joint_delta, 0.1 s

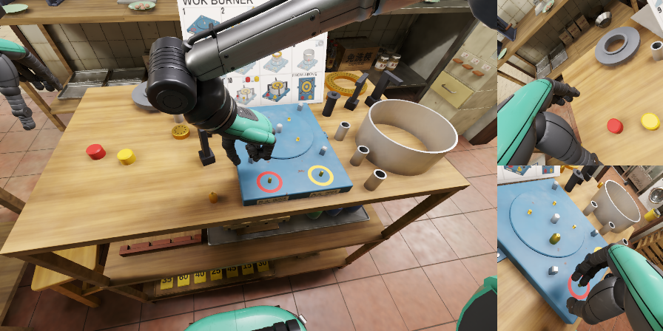R joints 127 16 -115 109 97 -100 157, 424 -64 101, -1 2 -100, 30 -95 -2, 24, tips 15 27 124, 23 66 126, 6 66 125, -10 40 66, -21 39 60. L joints 101 72 -79 111 72 -73 41, 543 298 178, 0 0 -100, -100 -2 0, 96, tips 15 12 123, 21 -106 124, 4 -106 125, -13 -107 122, -28 -104 102. Torso joints 218. Base. Head -10 42. Camera 148 -14 421, 61 -13 -78, -17 -99 3

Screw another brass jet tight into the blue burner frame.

R502506499507499501501500t500500500m500500500r500500500l500500499 L502498501504499496505500 B518545499
